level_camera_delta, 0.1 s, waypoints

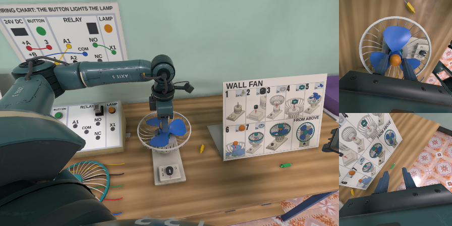R 418 325 223, 36 79 50, 82 0 -58, 36. L -18 396 391, 0 100 -1, 11 -1 -99, 38. Base. Head 34 41. Camera 542, 0 66 75, 100 0 0

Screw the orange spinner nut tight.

R500500500 L500500500500449501500 B500500500 E498499
